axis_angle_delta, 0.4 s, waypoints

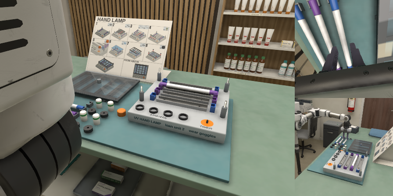R 623 346 61, 0 0 -100, 100 -1 0, 30. Base. Camera 145 -184 394, 82 32 -48, 36 -93 1

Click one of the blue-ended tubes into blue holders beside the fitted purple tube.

position: 0.1 -0.2 -3.1; rotation: 0.92 -0.24 0.32 0.1
base: 0.0 0.0 0.0
